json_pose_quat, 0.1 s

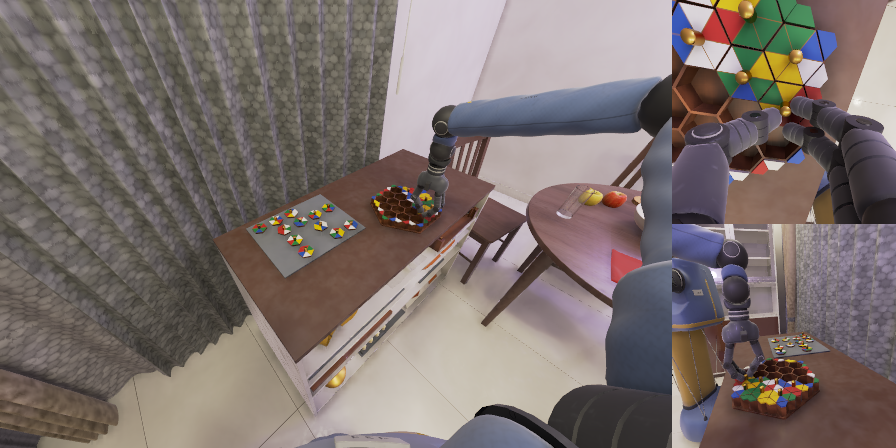R 807 -504 60, 0 -2 -100, -79 -61 2, 4, tips 0 -14 176, 15 16 178, -15 9 176. Base. Head -10 42. Camera 139 -22 662, 73 -13 -67, -17 -98 0
{"arm": {"position": [0.807, -0.504, 0.060], "rotation": [0.011, 0.898, -0.441, 0.003], "gripper": 0.004, "thumb": [0.000, -0.014, 0.176], "index": [0.015, 0.016, 0.178], "middle": [-0.015, 0.009, 0.176]}, "base": [0.000, 0.000, 0.000], "head": [-0.175, 0.734]}

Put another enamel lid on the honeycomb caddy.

{"arm": {"position": [0.806, -0.504, 0.059], "rotation": [0.011, 0.897, -0.441, 0.002], "gripper": 0.012, "thumb": [0.000, -0.018, 0.176], "index": [0.015, 0.019, 0.178], "middle": [-0.015, 0.013, 0.176]}}
